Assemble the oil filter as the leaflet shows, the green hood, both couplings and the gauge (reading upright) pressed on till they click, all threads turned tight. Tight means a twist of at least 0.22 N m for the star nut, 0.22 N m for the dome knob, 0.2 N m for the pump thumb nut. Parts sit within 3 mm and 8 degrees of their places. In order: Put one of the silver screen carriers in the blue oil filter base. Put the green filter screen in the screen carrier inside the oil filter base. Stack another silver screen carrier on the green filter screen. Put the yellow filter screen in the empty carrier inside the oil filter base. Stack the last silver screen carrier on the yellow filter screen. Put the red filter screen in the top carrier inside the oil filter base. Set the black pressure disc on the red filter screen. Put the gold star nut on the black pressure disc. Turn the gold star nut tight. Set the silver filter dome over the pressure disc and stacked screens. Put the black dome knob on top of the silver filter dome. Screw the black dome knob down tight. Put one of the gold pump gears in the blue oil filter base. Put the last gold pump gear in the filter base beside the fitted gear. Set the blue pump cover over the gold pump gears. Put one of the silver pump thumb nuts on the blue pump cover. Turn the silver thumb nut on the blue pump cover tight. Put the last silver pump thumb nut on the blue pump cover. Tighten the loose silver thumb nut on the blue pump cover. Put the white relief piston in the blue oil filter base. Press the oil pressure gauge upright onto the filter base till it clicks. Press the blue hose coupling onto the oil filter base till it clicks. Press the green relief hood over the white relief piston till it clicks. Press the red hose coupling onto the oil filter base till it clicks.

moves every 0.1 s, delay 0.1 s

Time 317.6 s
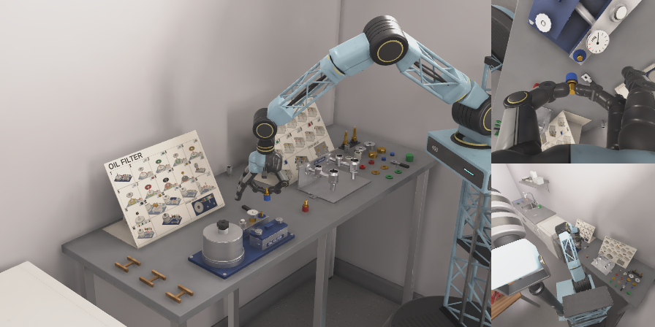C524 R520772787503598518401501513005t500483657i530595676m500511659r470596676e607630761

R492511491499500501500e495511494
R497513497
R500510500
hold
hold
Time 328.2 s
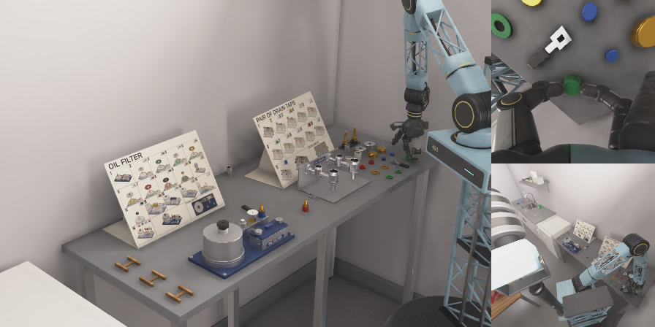C524 R680798931500600501487499599025t500473657i530622660m500521659r470621660e662621891

Rt500506498i500492506m500491497r500492506
Rt500505499m500493498r500492505
R500496500r500492505
R500490500t500503499i500498501m500496499
R496484496r500500501
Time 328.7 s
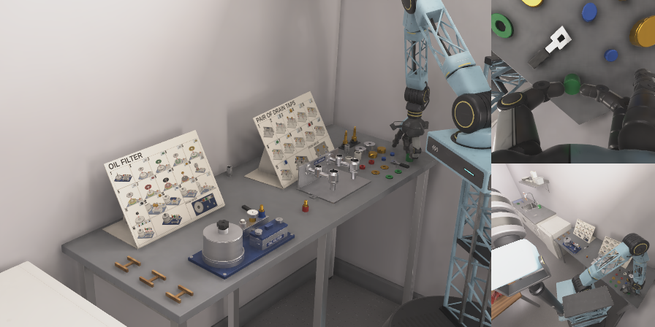C524 R680797931500600501487499599024t500474658i530612667m500521659r470609669e662621891

R490480490r500502499
R479477480500498500500t500505499i500499501m500494498
R466474470500495500500i500498501m500493498
R458474461500494499500t500506498i500497502m500492497r500498501
R455475458499493499500t500506497m500491496r500497502
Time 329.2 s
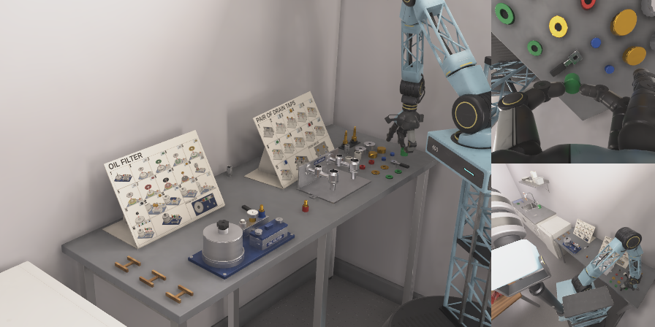C524 R670785921499600501483499598023t500475658i530610669m500520660r470610668e657612879

R453477457499492500500t500507497i500497502m500490496r500496502e487476455
R453478456499491500500i500496502m500489495r500496502e500475460
R453479455499491500500t500508496i500496502r500496502e505476463
R451480455499490500500i500496502m500488494r500496502e504480464
R450482455499489500500t500509496i500496502m500487494r500496503e504483467
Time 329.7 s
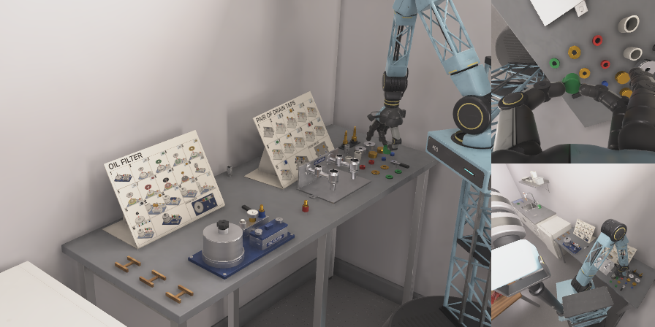C524 R646774899500600501468499595022t500475658i530604671m500520660r470604671e652599856

R450483454500489500500t500509495i500495503r500495503e504485470
R450484454500489500500t500510495i500494503m500486493r500495503e503488474
R449486454499489500500e498491473
R449488454499489500500i500496502m500485493r500496502
R449490453499489500500
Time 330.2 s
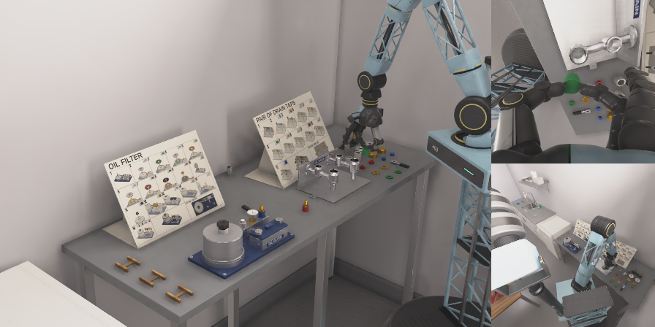C524 R620766875500600501450499587022t500475658i530598675m500520660r470598675e652592839

R449491453499488501500
R449492454499488501500i500498501r500498501
R449493453499488501500
R449495453500488500500
R449497453500488500500
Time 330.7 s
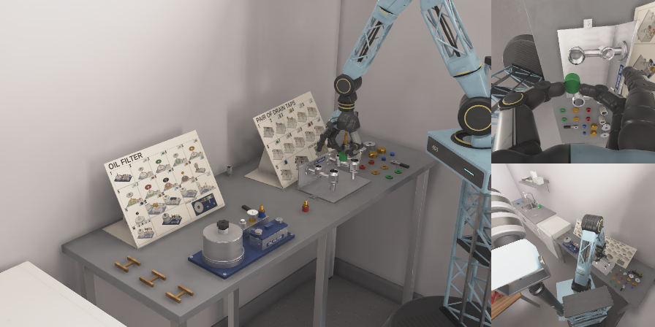C524 R593762851500600501433500574022t500475658i530595676m500520660r470596676e645592824

R449498453499488500500
R448499453499488501500
R449500453499488501500
R449501452499488501500
R449503453500488501500
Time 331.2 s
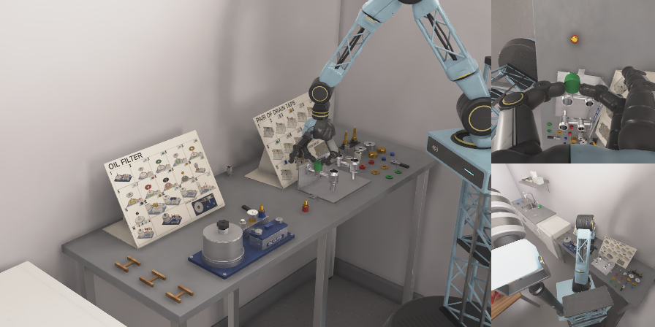C524 R567761826500600500419500558022t500475658i530595676m500520660r470595676e633597813

R449504453500488501500
R448505452500489501500
R448505453499490501500e472523485
R449507454499490501500e471525486
R450508454500490501500e471528484
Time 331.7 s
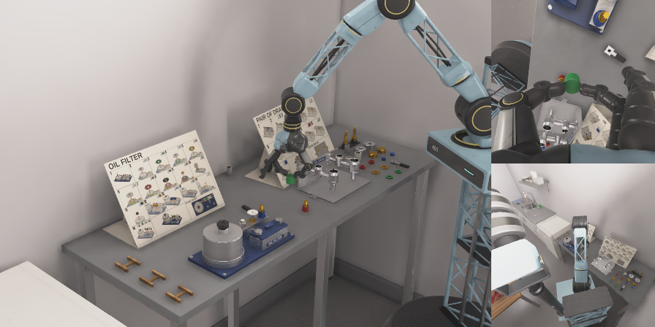C524 R540763802500600500409500541022t500475658i530595676m500520660r470595676e619607802

R449509453500491501500e471530481
R449510453500491501500
R449511454500492501500
R452512457499493501500
R458512461499494501500
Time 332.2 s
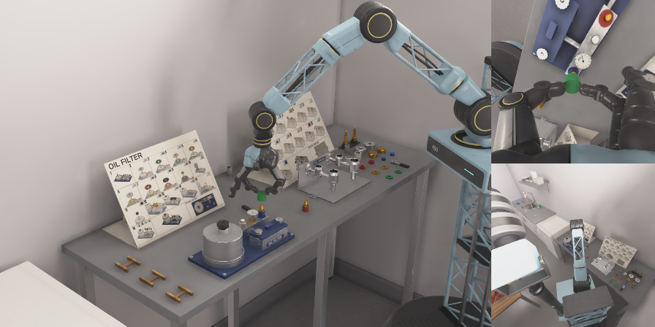C524 R514768778501600501403500526022t500475658i530595676m500520660r470595676e604623792

R466512469500496501500
R476511478500498501500
R485512487
R494513496
R498513500
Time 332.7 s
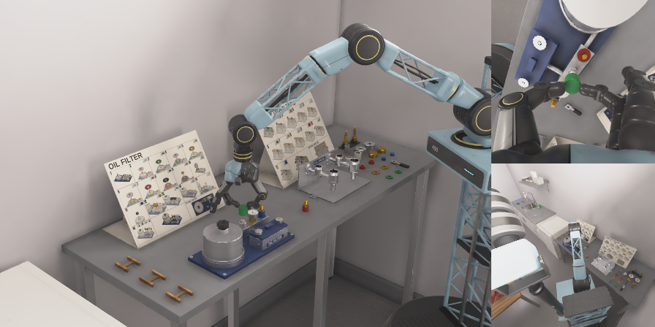C524 R500774766501600501402500521022t500475658i530595676m500520660r470595676e594639785

R500507500
hold
hold
hold
hold
R501506500t500512493m500483491
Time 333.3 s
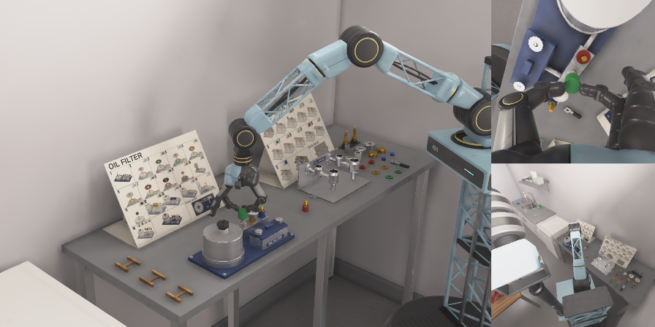C524 R500777766500600500402500521022t500475658i530595676m500520660r470595676e593641785

R501512499499500499500t500515492m500478488
R501515499t500516491m500477487
R500513500t500517491m500476487
hold
R500502500
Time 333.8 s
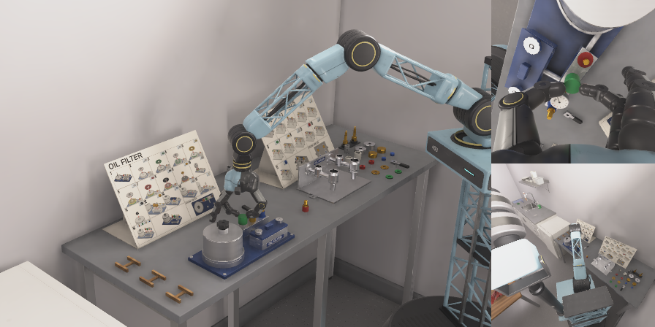C524 R501783765501600499402501521022t500475659i530595676m500520660r470595676e591644785

Rr500499500
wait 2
R500502500
R500505500
R500508500
R500508500
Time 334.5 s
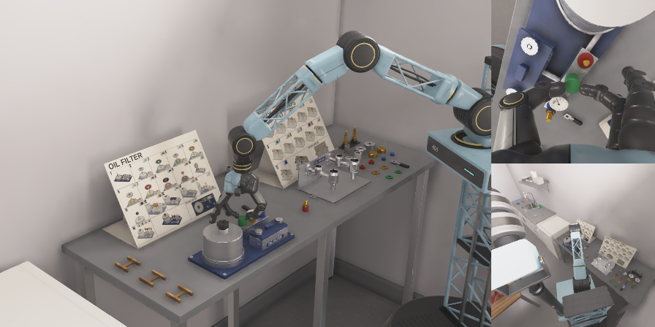C524 R500784765501600499402501521022t500475659i530595676m500520661r470594676e591645785

R500507500
R500508500
R500510500
R500512500
R500511500
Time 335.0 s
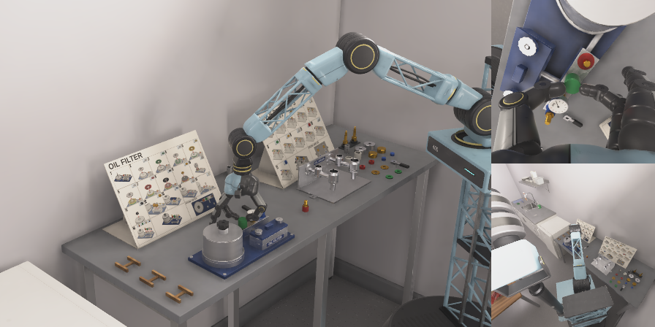C524 R500786765501600499402501521022t500475658i530595676m500520660r470594676e590646785

R500510500t500514494i500501500m500479489r500501499
R500506500t500511495i500503498m500483492r500504498
R501502500t500509496i500506497m500486494r500507497
R501498500t500506498i500508495m500490497r500509496
R501494500t500504499i500511494m500494498r500511494
Ri500512493r500511493
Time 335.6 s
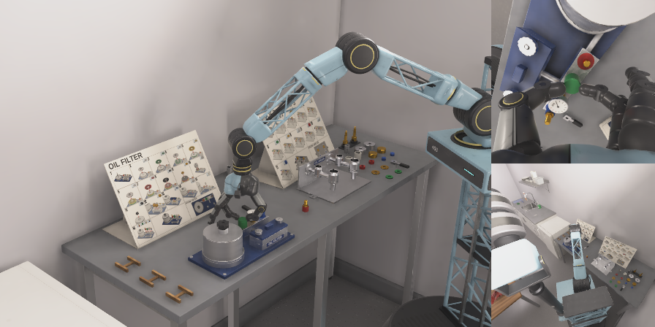C524 R500785765501600500402501521021t500475658i530601673m500520660r470602673e590646785

Ri500510494r500510494
R500495500i500508495r500508495
hold
Rt500503498m500495498
R500496500t500501499i500498501m500498499r500499501
Rt500499500i500497502m500501500r500498502
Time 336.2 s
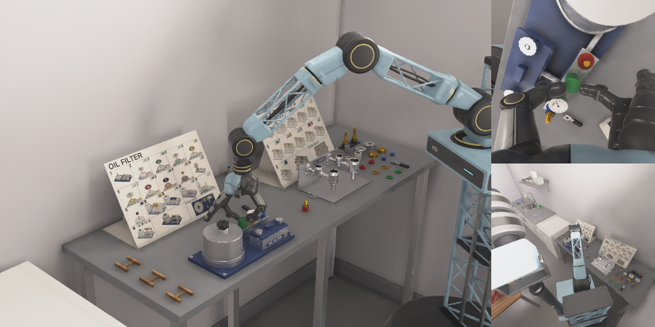C524 R500785765501600500402501521021t500476659i530615665m500520661r470614665e590646785

hold
R501497500t500499499m500502499r500498501
Rt500498499m500502500
R501497500t500496499m500504500
R501490500t500492499i500504497m500507500r500505496
R503482501t500488498i500508494m500509500r500509494
R509477506t500490498i500510492m500507499r500510492
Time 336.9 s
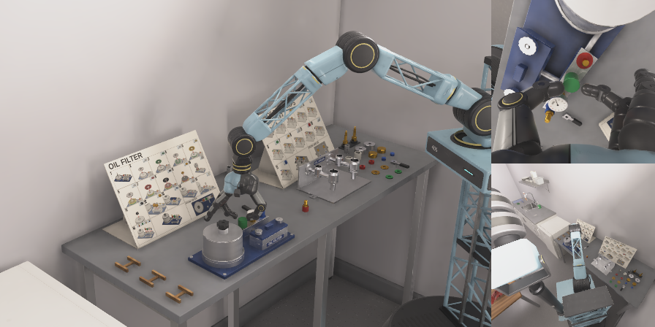C524 R500783765500600500402500521031t500471660i530613666m500525661r470613666e591645785

R517482514500501499500t500497498i500509493r500508494
R529484525500503499500t500501499r500504496
R541481535500505500500t500503500i500504497
R549483542500507500500r500504496
R552487545500508500500r500505496
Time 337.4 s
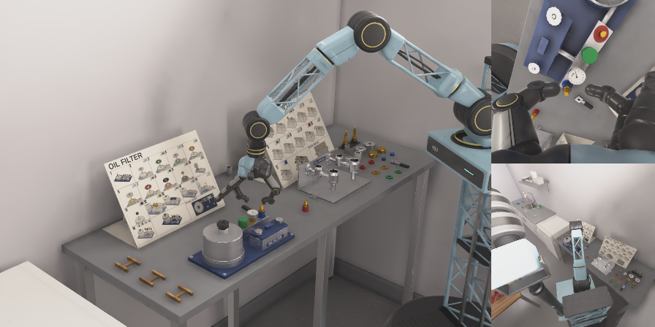C524 R514773777500600499403500526041t500466658i530625657m500531660r470620661e599630790

R552495545501508499500
R553499545501508499500
R553506545500508499500r500501499
R552511545500507499500
R548515542500506499500
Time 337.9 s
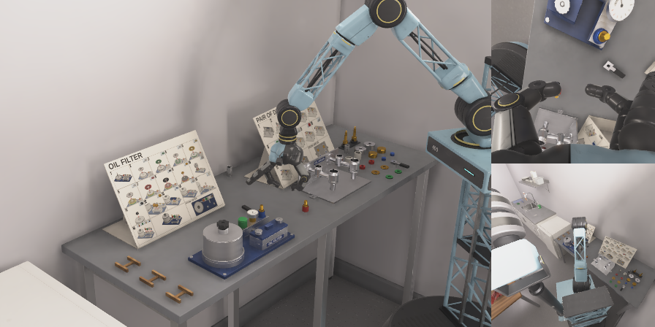C524 R541772800499600499408499539041t500467658i530625657m500531660r470625657e612613800

R541517535500505499500
R532517527500504499500e502499518
R522516519e498502514
R512516510501501500500e494506507
R504515503e491508502
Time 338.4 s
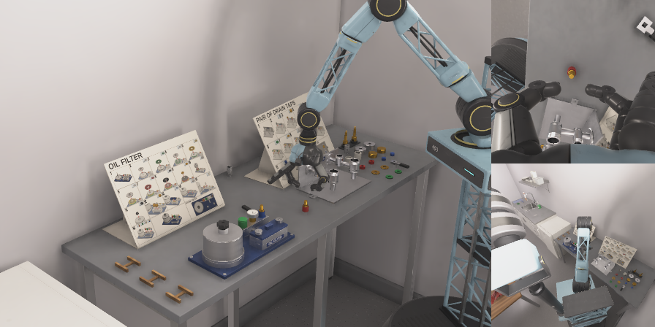C524 R558780815500600499411500545041t500467658i530625657m500531660r470625657e615610810

R501510500e493507499
Re498503499
hold
hold
R499500500
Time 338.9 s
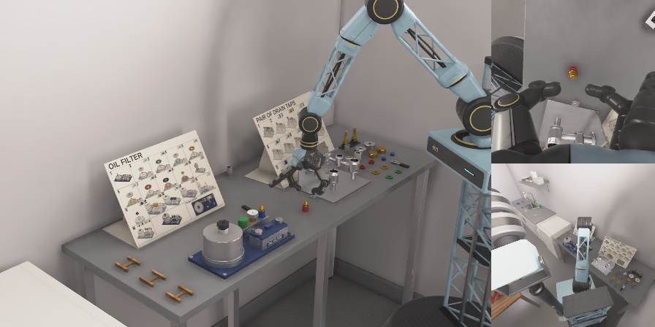C524 R559784815500600500411500546041t500467658i530625657m500531660r470625657e613613810

hold
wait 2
R500510500t500504500m500497500
R499519500t500505500m500495500
R499525500t500505500
R499523500t500504500m500495500
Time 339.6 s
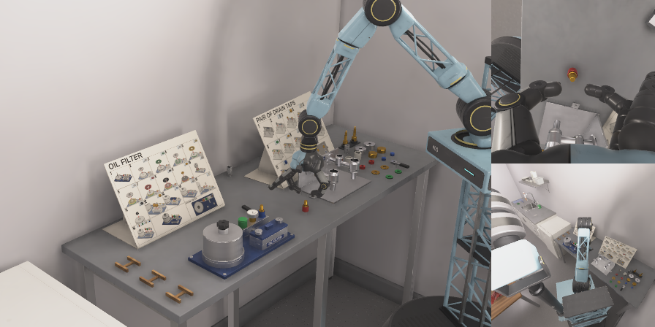C524 R558788815500600500411500546036t500469658i530625657m500529660r470625657e611615811

R501518500500500500500t500503500m500495500
R500512500
R500507500t500503500
Rt500500499m500497499
Rt500505497i500497503m500490496r500496503
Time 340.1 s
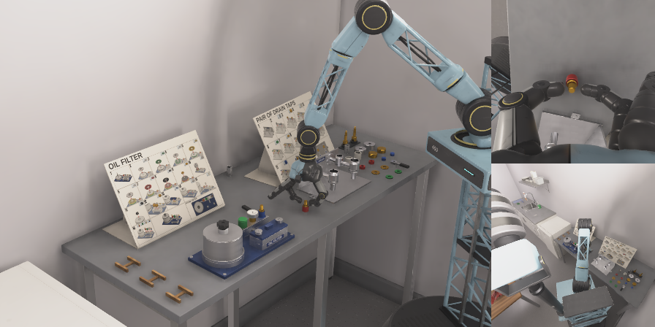C524 R558796815500600500411500546026t500474658i530625657m500523660r470625657e605621811

Rt500501500i500499500m500500501r500500499
Rt500503499i500499501m500496499r500499501
Rt500500501i500502498m500505502r500503498
Rm500499501
Rt500504501m500496501
